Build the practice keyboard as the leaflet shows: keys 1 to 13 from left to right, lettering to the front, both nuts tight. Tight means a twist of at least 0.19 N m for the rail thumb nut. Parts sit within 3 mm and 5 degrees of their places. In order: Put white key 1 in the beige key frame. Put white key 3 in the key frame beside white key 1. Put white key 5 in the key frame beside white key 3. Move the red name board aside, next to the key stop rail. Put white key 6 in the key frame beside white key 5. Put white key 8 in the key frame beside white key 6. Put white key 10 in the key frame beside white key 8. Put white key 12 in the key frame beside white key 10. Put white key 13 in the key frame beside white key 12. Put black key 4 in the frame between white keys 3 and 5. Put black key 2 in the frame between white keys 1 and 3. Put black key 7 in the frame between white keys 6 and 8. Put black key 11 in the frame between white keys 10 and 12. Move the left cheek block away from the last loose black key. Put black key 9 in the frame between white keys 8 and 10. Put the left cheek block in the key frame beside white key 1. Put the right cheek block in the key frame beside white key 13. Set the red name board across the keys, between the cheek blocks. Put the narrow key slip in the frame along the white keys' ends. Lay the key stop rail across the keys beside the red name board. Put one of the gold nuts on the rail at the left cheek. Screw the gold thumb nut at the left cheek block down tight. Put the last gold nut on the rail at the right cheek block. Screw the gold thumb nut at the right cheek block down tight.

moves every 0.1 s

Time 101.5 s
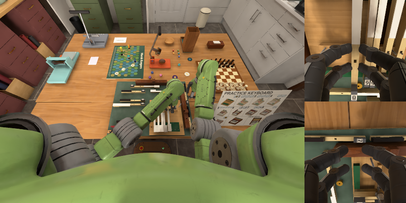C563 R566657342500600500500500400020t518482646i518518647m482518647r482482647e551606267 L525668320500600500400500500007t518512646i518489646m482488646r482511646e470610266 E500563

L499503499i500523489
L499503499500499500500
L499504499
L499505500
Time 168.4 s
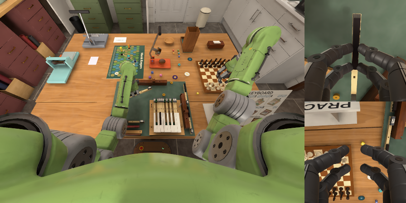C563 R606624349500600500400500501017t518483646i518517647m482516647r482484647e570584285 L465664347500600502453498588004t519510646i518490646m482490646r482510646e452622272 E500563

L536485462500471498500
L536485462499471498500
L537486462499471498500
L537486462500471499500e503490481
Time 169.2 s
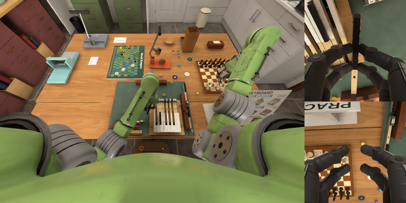C563 R606624349500600500400500501017t518483646i518517647m482516647r482484647e570584285 L496652317499600504403498525004t519510646i518490646m482490646r482510646e454613253 E500563

L527499471499477499500
L520512478499485499500
L511525488500492499500
L504530495
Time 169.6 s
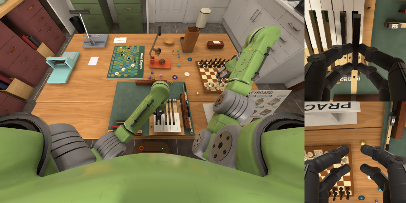C563 R606624349500600500400500501017t518483646i518517647m482516647r482484647e570584285 L504656308499600503400499500004t519510646i518490646m482490646r482510646e454612251 E500563

L500526498500500499500
L499519499
L499510499e499510499
hold
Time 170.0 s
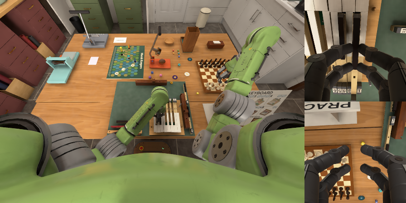C563 R606624349500600500400500501017t518483646i518517647m482516647r482484647e570584285 L505665308499600503400499500004t519510646i518490646m482490646r482510646e454616250 E500563

hold
hold
hold
L498501499501499499500
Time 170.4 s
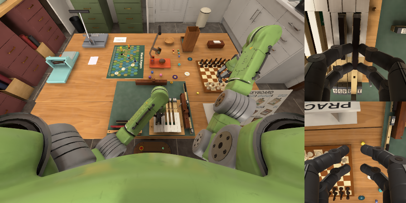C563 R606623349500600500400500501017t518483646i518517647m482516647r482484647e570583285 L505664308500600503400500500004t519510646i518490646m482490646r482510646e454616250 E500563

L497504499502499499500
L498505499502499499500
L499505499
L499505499
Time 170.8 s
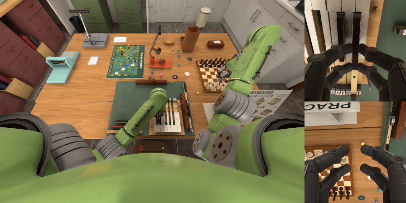C563 R606623349500600500400500501017t518483646i518517647m482516647r482484647e570583285 L504667308501600505400501499004t519510646i518490646m482490646r482510646e453618249 E500563

L499505499
L499504499
L499504499
L499505500500500500500
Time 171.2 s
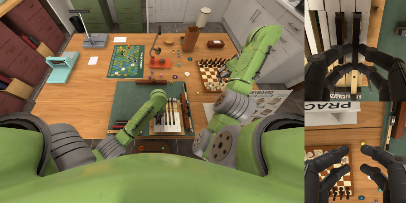C563 R606623349500600500400500501017t518483646i518517647m482516647r482484647e570583285 L504669308501600504400501499004t519510646i518490646m482490646r482510646e452618248 E500563

L499505500499500500500
L499504500498500500500
hold
hold
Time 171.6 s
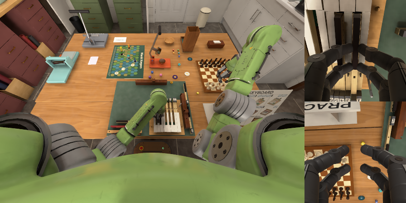C563 R606623349500600500400500501017t518483646i518517647m482516647r482484647e570583285 L504671308501600502400501499004t519510646i518490646m482490646r482510646e453619249 E500563

hold
Lt500489495i500517492m500517492r500483492
Lt500497499i500505498m500505498r500495498
Lt500501500i500499500m500499500r500501500
Lt500501500i500499500m500499500r500501500
Lt500502500i500499500m500498500r500502500
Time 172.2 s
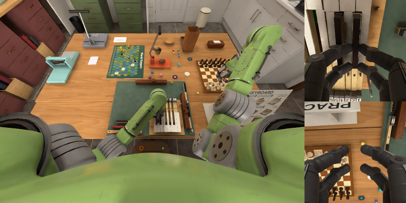C563 R606623349500600500400500501017t518483646i518517647m482516647r482484647e570583285 L504670308501600502400501499007t518512646i518488647m482488647r482511647e453619249 E500563

Li500499500
Lt500502499i500499499
Lt500501500i500497500m500498500r500502500
Lt500501500
Lr500502500
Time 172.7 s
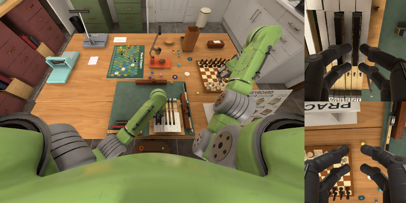C563 R606623349500600500400500501017t518483646i518517647m482516647r482484647e570583285 L504670308501600502400501499012t518514646i518486646m482486646r482513647e453619249 E500563

hold
hold
R495502501500493500500 L498490500t500501501
R490506504500484500500 L496480502
R485511507500475500500 L486476510
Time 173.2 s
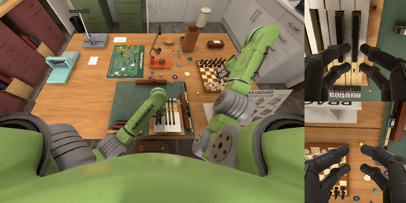C563 R605625350500600500400500490017t518483646i518517647m482516647r482484647e569584286 L504666308501600503400501499014t518515647i518485647m482485647r482515647e453617250 E500563

R482514509501469500500 L475478519499500500500
R480517511501464500500 L466483527
R478519512500461500500m500501500 L460488532499500501500
R478521512500460500500 L458491534
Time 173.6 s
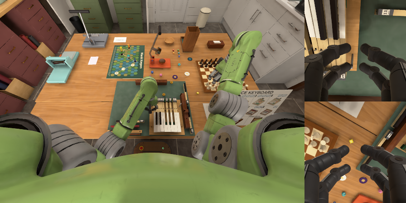C563 R598631354500600500414499450017t518483646i518517647m482516647r482484647e566586287 L493660317501600502400501499014t518515647i518485647m482485647r482515647e453614253 E500563

R478521511501460500500 L458491534
R478522510501460500500 L459491533500500501500
R479520509501460500500 L460492531
R482518508501460500500 L465494527500500501500
